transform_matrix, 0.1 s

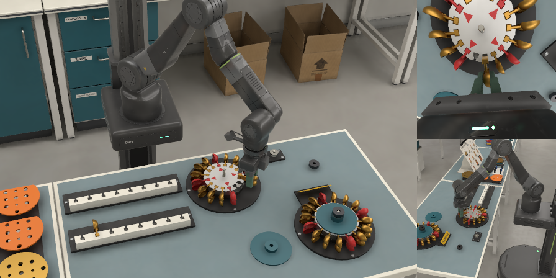R 535 256 57, 1 0 -100, -72 69 0, 14. Base. Camera 1700 -256 1313, -72 23 -65, 27 96 3
matrix: -0.692 -0.721 0.007 0.535 -0.721 0.692 0.001 0.256 -0.006 -0.004 -1.000 0.057; gripper: 0.014
base: 0.000 0.000 0.000

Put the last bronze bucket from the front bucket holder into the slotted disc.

matrix: -0.691 -0.723 0.014 0.534 -0.722 0.691 0.009 0.256 -0.016 -0.004 -1.000 0.048; gripper: 0.000
